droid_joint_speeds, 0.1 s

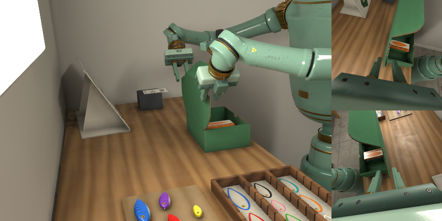R joints 70 43 -54 82 128 -93 -28, 560 -177 199, 7 66 -75, 100 -7 2, 30. L joints 72 35 -53 72 131 -99 -31, 578 154 201, 0 -67 -74, -100 2 -2, 30. Torso joints 339. Base. Camera 939 1110 466, -22 -93 -28, -97 25 -7

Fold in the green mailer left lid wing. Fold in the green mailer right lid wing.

[-0.07, -0.10, -0.02, -0.05, -0.12, 0.08, -0.05, 0.91, -0.08, -0.07, -0.01, 0.01, -0.14, 0.13, 0.00, 0.91, 0.000, 0.000, 0.000, 0.00]
